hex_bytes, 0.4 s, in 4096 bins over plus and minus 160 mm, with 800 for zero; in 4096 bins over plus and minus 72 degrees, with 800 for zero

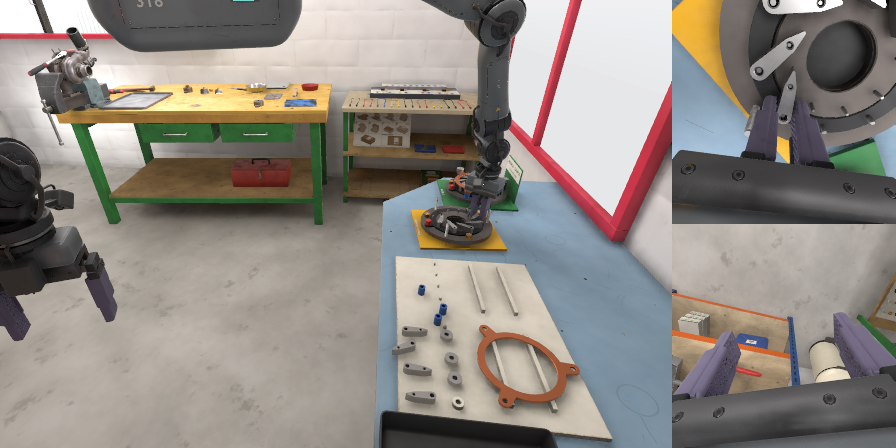R -362 354 352, 0 100 0, 95 0 30, 94. L 430 557 978, 0 100 0, -70 0 72, 17. Base. Camera 613, -1 52 86, 100 1 0

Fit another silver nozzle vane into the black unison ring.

8008008008008008000008647E665E8018027C2B87800800800
